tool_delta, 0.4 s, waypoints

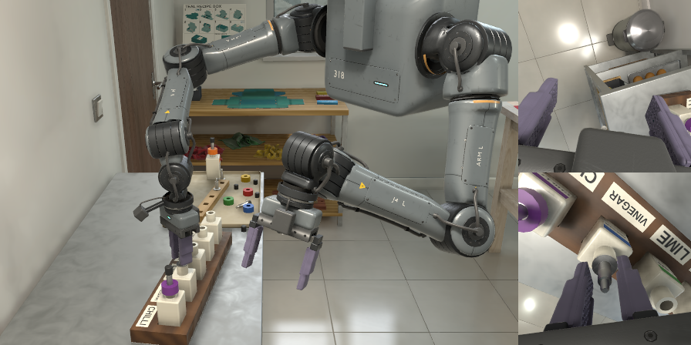R -186 637 1103, 0 100 1, -63 -1 78, 27. L 23 498 809, -27 94 -20, -89 -17 42, 94. Camera 1640, 0 36 93, 100 1 0

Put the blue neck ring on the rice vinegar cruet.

R479510451500500493517 L500500500
